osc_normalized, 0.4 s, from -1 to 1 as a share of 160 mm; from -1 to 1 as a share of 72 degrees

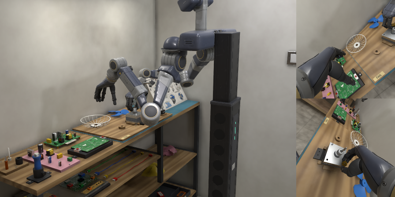R 468 16 908, 0 -2 -100, 27 96 -2, 17, tips 15 32 124, 23 63 125, 6 64 125, -10 42 58, -22 40 53. L 410 334 1041, 0 0 -100, -98 21 0, 96, tips 15 9 124, 21 -102 125, 4 -102 125, -12 -103 122, -27 -100 105. Base. Camera -680 1646 1476, 52 -82 -24, -84 -53 -2

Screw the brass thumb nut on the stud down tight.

[0.002, 0.004, 0.003, 0.005, -0.004, 0.137, 1.00, 0.007, 0.074, -0.016, -0.003, -0.025, -0.003, 0.002, -0.031, -0.009, 0.001, -0.004, 0.038, 0.007, -0.003, 0.029, 0.000, 0.000, 0.000, 0.000, 0.000, 0.000, -0.98, 0.000, 0.000, 0.000, 0.000, 0.000, 0.000, 0.000, 0.000, 0.000, 0.000, 0.000, 0.000, 0.000, 0.000, 0.000, 0.000, 0.000, 0.000]
